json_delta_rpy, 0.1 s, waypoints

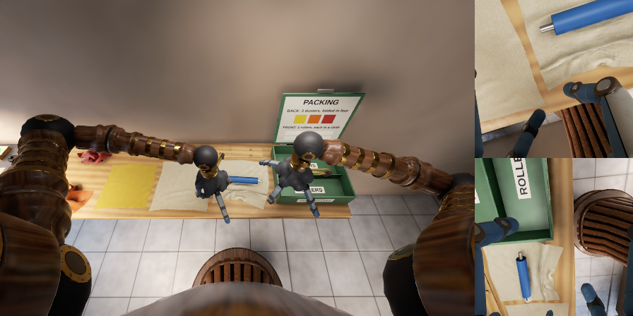R 417 -199 187, 0 0 -100, -64 77 0, 144, tips 0 -81 179, 143 0 160, 0 82 179, -146 0 157. L 440 101 97, 0 0 -100, 42 -91 0, 47, tips 0 33 179, 146 0 157, 0 -33 179, -146 0 157. Base. Head 0 56. Camera 107 -1 873, 56 0 -83, 0 -100 0

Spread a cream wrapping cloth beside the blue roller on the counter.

{"right": {"position": {"x": 1.1, "y": 10.5, "z": -2.6}, "rotation": {"roll": 0.0, "pitch": 0.0, "yaw": -1.1}, "grip": 0.70, "thumb": {"thumb_x": 0.0, "thumb_y": 3.0, "thumb_z": 0.0}, "index": {"index_x": 3.0, "index_y": 0.0, "index_z": -2.9}, "middle": {"middle_x": 0.0, "middle_y": -5.0, "middle_z": 0.0}, "ring": {"ring_x": 0.4, "ring_y": 0.0, "ring_z": 0.1}}, "left": {"position": {"x": 0.1, "y": 0.1, "z": 0.0}, "thumb": {"thumb_x": 0.0, "thumb_y": -0.1, "thumb_z": 0.0}, "index": {"index_x": 0.2, "index_y": 0.0, "index_z": -0.2}, "middle": {"middle_x": 0.0, "middle_y": -0.1, "middle_z": 0.0}, "ring": {"ring_x": 0.7, "ring_y": 0.0, "ring_z": 0.6}}, "base": {"forward": 0.0, "left": 0.2, "turn_left": 0.0}, "head": {"pan": 0.4, "tilt": -0.1}}
